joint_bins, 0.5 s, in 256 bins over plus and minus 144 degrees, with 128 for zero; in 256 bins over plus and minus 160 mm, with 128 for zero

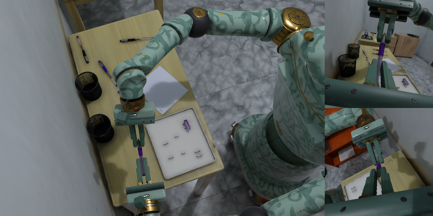R joints 118 16 -88 56 -81 83 -63, 682 -7 251, 10 63 -77, 98 -20 -4, 10. L joints 87 14 -47 36 -76 99 -118, 689 43 199, -9 -99 -7, -99 9 -4, 10. Torso joints 171. Base. Camera 654 273 1160, -7 -37 -92, -97 25 -3

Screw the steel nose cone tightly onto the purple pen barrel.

129 128 125 128 132 126 184 1 128 128 128 128 128 128 128 0 128 128 128 128
